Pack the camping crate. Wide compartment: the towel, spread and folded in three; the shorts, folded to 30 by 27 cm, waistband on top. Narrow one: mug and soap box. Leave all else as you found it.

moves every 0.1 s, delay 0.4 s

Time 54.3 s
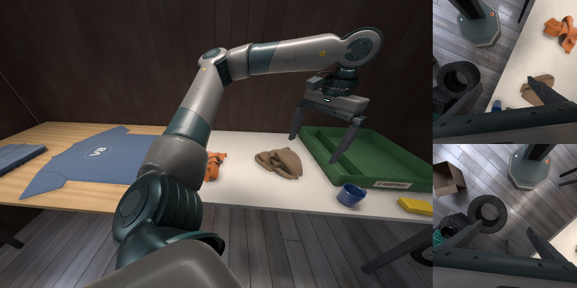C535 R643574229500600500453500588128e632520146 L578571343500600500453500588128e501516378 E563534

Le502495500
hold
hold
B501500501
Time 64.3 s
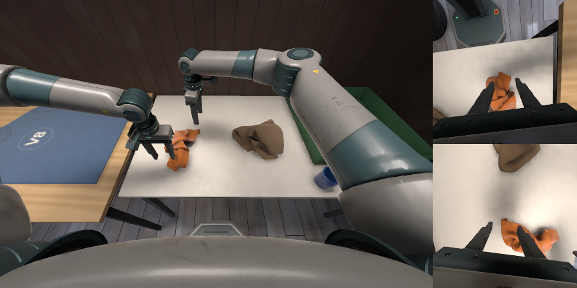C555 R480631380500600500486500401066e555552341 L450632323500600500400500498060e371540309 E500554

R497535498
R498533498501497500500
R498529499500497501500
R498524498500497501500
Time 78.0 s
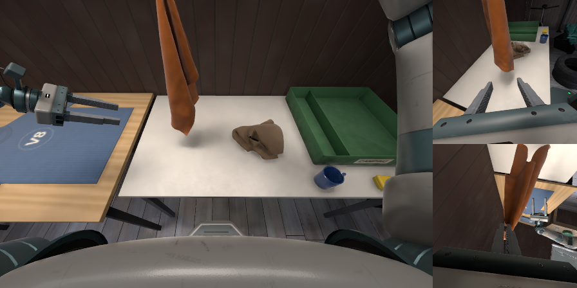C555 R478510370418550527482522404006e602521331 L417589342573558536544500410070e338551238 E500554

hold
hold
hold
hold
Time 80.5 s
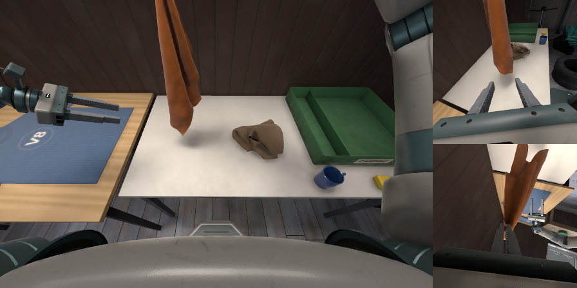C555 R478510369417550523487523403006e602523332 L418589342575556536543500410060e338551238 E500554

R501504485501482500500e487511507 L510492499501504496500
R502505484500481499500 L510492500502504496500
R502505484500481499500 L511491499502504495500
R502505484500480499500 L511491499502504495500
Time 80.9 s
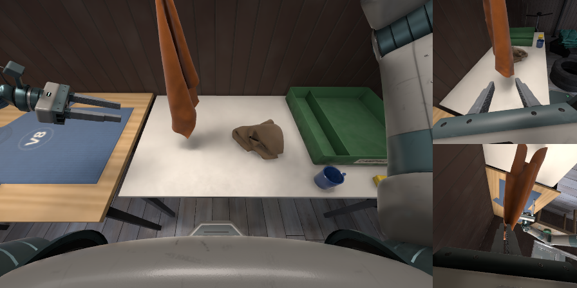C555 R478512366415551509503523403006e600527334 L421587342578553533540499408060e338551239 E500554

R502505484501481499500 L511491499501504495500
R503505484501481499500 L511491499501504495500
R503505484501481499500 L510491499501504495500
R503505484500480499500 L510491499502504495500
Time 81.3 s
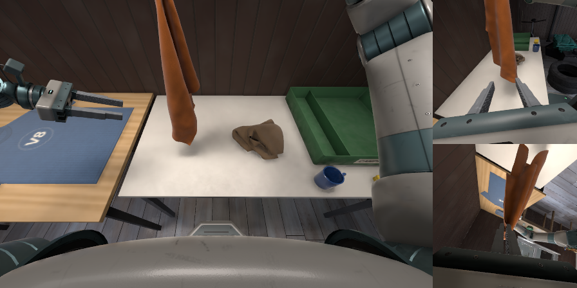C555 R478513361415552491525523406006e595530336 L424584342582548530535499406060e338550242 E500554

R503505485500480499500 L510491499502504495500
R503505485500480499500 L510491499501504495500
R504505485501481499500e474497504 L511491499501504496500
R505505485501481499500e474496503 L511491499501504496500
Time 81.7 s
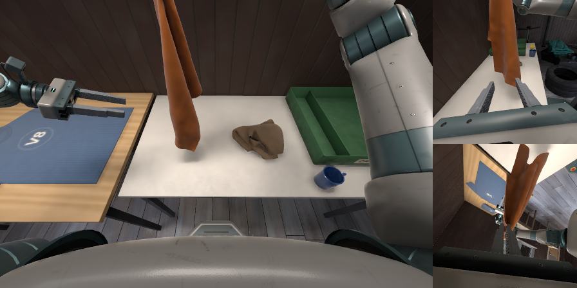C555 R479515356419553475543524413006e588533338 L427582342586543527531498405060e339550244 E500554

R505505485501481499500e474496502 L511491499502504495500
R505505485500481499500 L510491499502504495500
R504505485500480499500 L510491499502505495500
R505505486500480499500 L510492499501505495500
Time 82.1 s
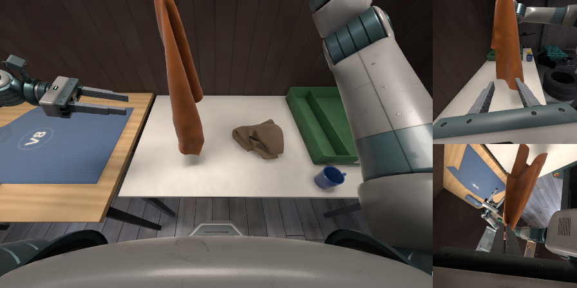C555 R480518351429554455565523427006e580533340 L430579342590537523526498403060e339549247 E500554

R505505486501481499500 L510492499501504495500
R506505487501482499500e473492499 L510492498501504496500
R505505487501483498500e479484496 L510491498501503496500
R505504488501484498500e487470493 L509492498501503496500
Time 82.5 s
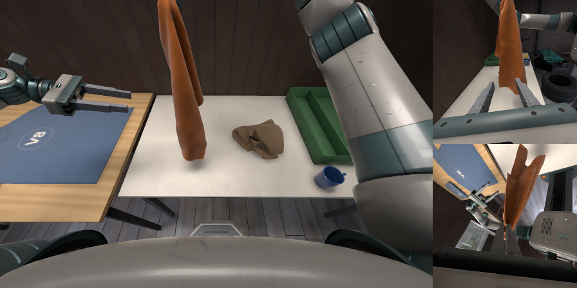C555 R481520347442555440580523444006e571532340 L434576343593532519521499402060e339549250 E500554

R505503489501485499500e492461490 L508493499501503496500
R505503490501487499500e494455487 L507494499501503497500
R505503491500489500500e493458487 L506494499501503498500e502497510
R504502492500492500500e492464488 L505495499501502498500e502496508
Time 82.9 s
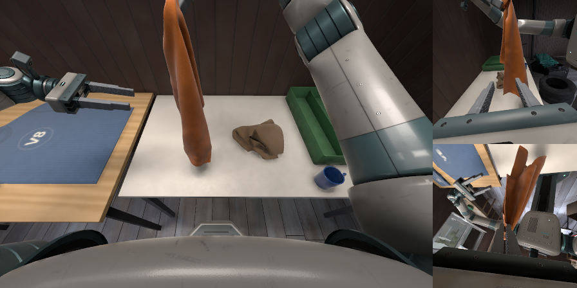C555 R482522342457556429590522463006e563530340 L437574342595526515516499401060e340549254 E500554

R503501495501495500500e493477491 L504496499
R503500497e494489496
Re494497499
hold
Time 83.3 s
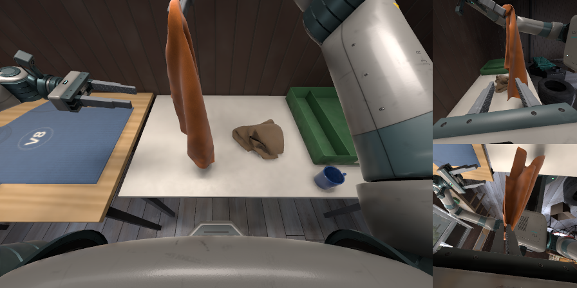C555 R483523339470557424595521479006e562516336 L439572343597522512512499401060e341548256 E500554

hold
hold
hold
L501498498
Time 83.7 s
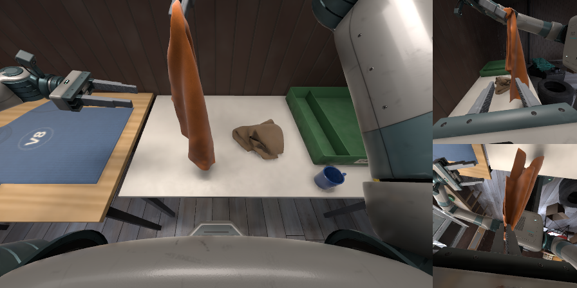C555 R484524338473558423596521483006e561510334 L440571343597521511511499401060e341548257 E500554

hold
L502498498
hold
hold
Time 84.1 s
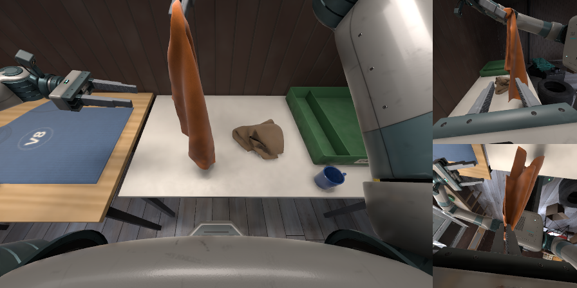C555 R484524338473558423596521483006e561510334 L440571343597521511511499401060e341548257 E500554

hold
hold
hold
hold
